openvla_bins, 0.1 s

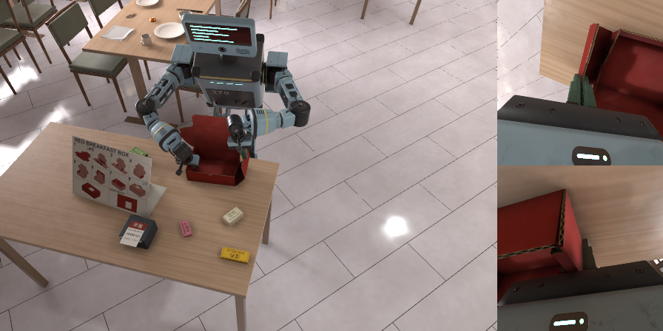R -294 3 1838, 6 33 94, -99 -12 11, 9. L -19 -45 1729, 21 66 72, -97 3 25, 2. Base. Camera 1410, 0 -66 -76

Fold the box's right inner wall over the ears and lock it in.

128 128 128 128 128 128 0 116 125 127 126 136 121 0 128 128 128
